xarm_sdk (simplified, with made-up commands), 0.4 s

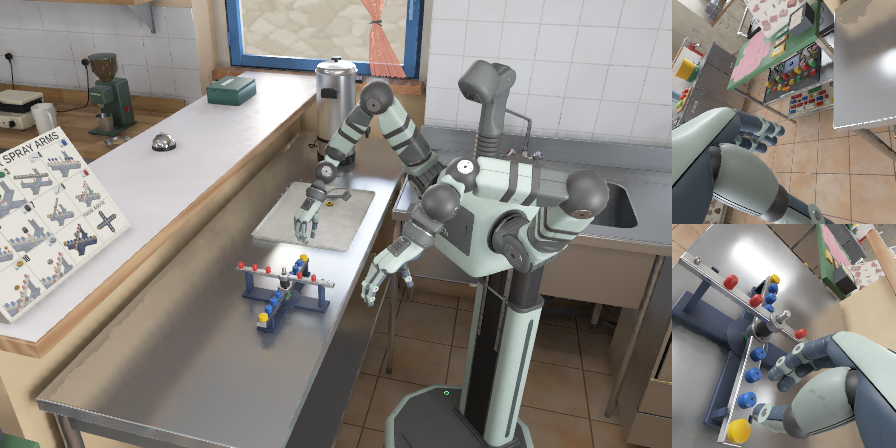R 421 -312 146, 0 1 -100, 91 42 1, 22, tips 13 22 105, 20 56 105, 5 56 105, -8 34 56. L 494 268 354, 0 0 -100, -100 0 0, 81, tips 13 10 103, 18 -89 104, 3 -89 105, -11 -90 102. Base. Camera 975 1039 1005, -38 -79 -49, -90 43 0
right.set_servo_cartesian([421.1, -312.5, 146.1, 179.6, -0.6, 114.9])
right.set_gripper_position(230)
right.move_thumb(12.9, 22.0, 104.9)
right.move_index(20.1, 56.3, 105.3)
right.move_middle(5.3, 56.4, 105.4)
right.move_ring(-8.4, 34.0, 55.7)
left.set_servo_cartesian([493.6, 267.8, 354.4, 179.9, -0.1, -90.0])
left.set_gripper_position(850)
left.move_thumb(12.6, 10.3, 103.3)
left.move_index(17.8, -89.0, 104.3)
left.move_middle(3.4, -89.5, 105.3)
left.move_ring(-10.6, -90.1, 102.1)
base.move(0.0, 0.0, 0.0)

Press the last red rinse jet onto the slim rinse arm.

right.set_servo_cartesian([385.3, -406.1, 146.2, 179.7, -0.5, 107.6])
right.set_gripper_position(224)
right.move_thumb(13.0, 22.0, 104.9)
right.move_index(20.1, 56.6, 105.5)
right.move_middle(5.3, 56.5, 105.4)
right.move_ring(-8.4, 34.3, 55.5)
left.set_servo_cartesian([494.0, 267.4, 354.2, 179.9, 0.0, -90.0])
